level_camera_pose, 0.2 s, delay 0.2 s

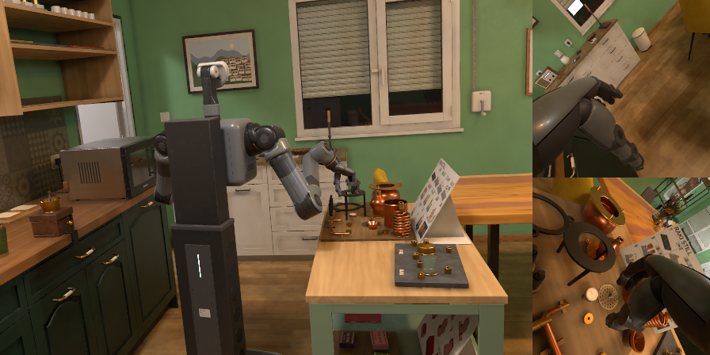R 315 520 2132, 8 98 -17, 92 0 39, 54, tips 17 11 124, 27 82 125, 6 82 125, -13 40 67. L -374 408 2488, 0 100 0, -44 1 -90, 96, tips 17 13 122, 29 -106 123, 6 -107 125, -18 -107 121. Base. Camera 1464, -2 20 98, 100 8 0
R579630783508598483592500539054t500500500i500500500m500500500r500500500 L406602872500600500456501410096t500500500i500500500m500500500r500500500 B500500500

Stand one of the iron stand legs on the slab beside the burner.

R572628807511598483583500555054m500499500
